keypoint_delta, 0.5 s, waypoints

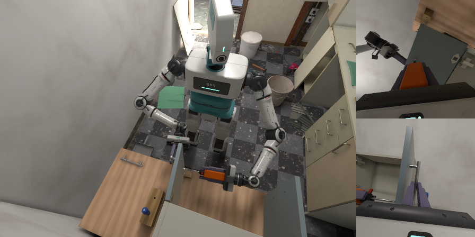R -80 928 354, -17 -27 -95, -98 -1 17, 11. L 73 990 312, -98 -1 21, -18 51 -84, 42. Base. Camera 1187, -5 83 56, 100 6 0

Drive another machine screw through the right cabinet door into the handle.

R500500502489502501511502497 L500499500502496508498506492 B500500500
